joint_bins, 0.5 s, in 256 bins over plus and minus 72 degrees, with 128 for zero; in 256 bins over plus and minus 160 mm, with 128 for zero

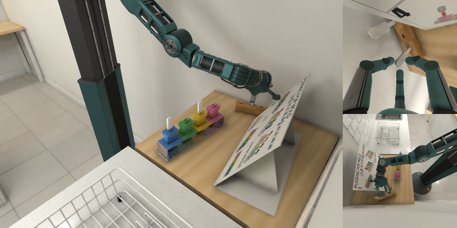R joints 18 45 38 67 -66 134, 647 8 1035, 2 65 -76, -92 -28 -27, 30, tips 0 -24 152, 21 12 152, -20 11 153. Torso joints 838. Base. Camera 599 -906 1549, -28 76 -59, 95 32 -5

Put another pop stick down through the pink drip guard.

128 131 115 132 131 119 53 128 128 128 128 128 128 128 128 128 128 128 128 128
